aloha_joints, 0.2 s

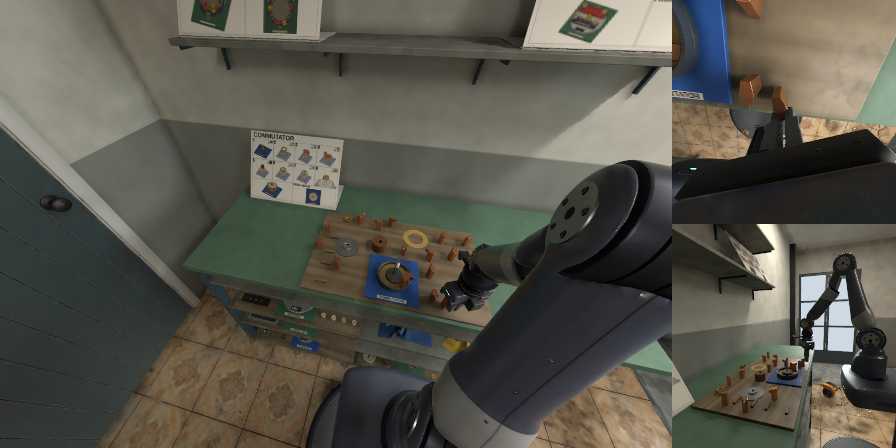R joints 18 25 115 0 39 138, 365 -99 58, 1 0 -100, 40 -92 0, 6. Torso joints 513. Base. Camera 19 171 690, 68 15 -72, 22 -98 0
[0.315, 0.443, 2.011, 0.002, 0.681, 2.415, 0.06, 0.513, 0.000, 0.000, 0.000]

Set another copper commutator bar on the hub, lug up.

[0.314, 0.443, 2.011, 0.002, 0.681, 2.415, 0.00, 0.513, 0.000, 0.000, 0.000]
